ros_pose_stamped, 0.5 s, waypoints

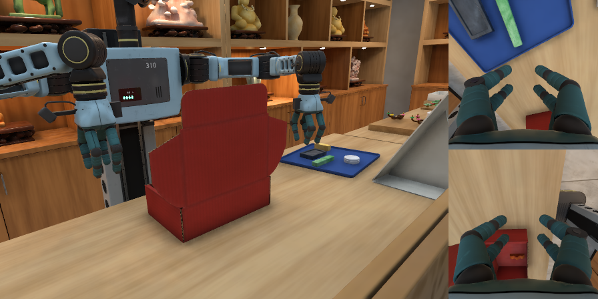R 433 -225 151, 0 0 -100, -100 0 0, 50, tips 18 -33 131, 19 33 131, -19 33 131, -19 -33 131. L 481 366 110, 0 0 -100, 95 -31 0, 36, tips 19 26 131, 19 -26 131, -19 -26 131, -19 26 131. Base. Camera 1047 -365 342, -77 57 -28, 60 80 -4
right_pose: {position: {x: 0.4325, y: -0.2250, z: 0.1506}, orientation: {x: 0.708, y: -0.706, z: 0.000, w: 0.001}}
right_gripper: {position: 0.0500}
right_thumb: {thumb_x: 0.0181, thumb_y: -0.0333, thumb_z: 0.1308}
right_index: {index_x: 0.0186, index_y: 0.0329, index_z: 0.1309}
right_middle: {middle_x: -0.0186, middle_y: 0.0330, middle_z: 0.1313}
right_ring: {ring_x: -0.0186, ring_y: -0.0330, ring_z: 0.1313}
left_pose: {position: {x: 0.4813, y: 0.3663, z: 0.1095}, orientation: {x: 0.810, y: 0.587, z: -0.002, w: 0.001}}
left_gripper: {position: 0.0355}
left_thumb: {thumb_x: 0.0186, thumb_y: 0.0260, thumb_z: 0.1315}
left_index: {index_x: 0.0186, index_y: -0.0257, index_z: 0.1312}
left_middle: {middle_x: -0.0186, middle_y: -0.0258, middle_z: 0.1313}
left_ring: {ring_x: -0.0186, ring_y: 0.0262, ring_z: 0.1310}
base: {forward: 0.0000, left: 0.0000, turn_left: 0.000}

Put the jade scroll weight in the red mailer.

right_pose: {position: {x: 0.4325, y: -0.2249, z: 0.1507}, orientation: {x: 0.708, y: -0.706, z: 0.000, w: 0.001}}
right_gripper: {position: 0.0501}
right_index: {index_x: 0.0186, index_y: 0.0326, index_z: 0.1306}
right_middle: {middle_x: -0.0186, middle_y: 0.0331, middle_z: 0.1313}
right_ring: {ring_x: -0.0186, ring_y: -0.0335, ring_z: 0.1310}
left_pose: {position: {x: 0.4870, y: 0.4581, z: 0.0849}, orientation: {x: 0.690, y: 0.724, z: 0.000, w: 0.000}}
left_gripper: {position: 0.0354}
left_index: {index_x: 0.0186, index_y: -0.0257, index_z: 0.1311}
left_middle: {middle_x: -0.0186, middle_y: -0.0259, middle_z: 0.1313}
left_ring: {ring_x: -0.0186, ring_y: 0.0263, ring_z: 0.1309}
base: {forward: 0.0000, left: -0.0001, turn_left: 0.000}
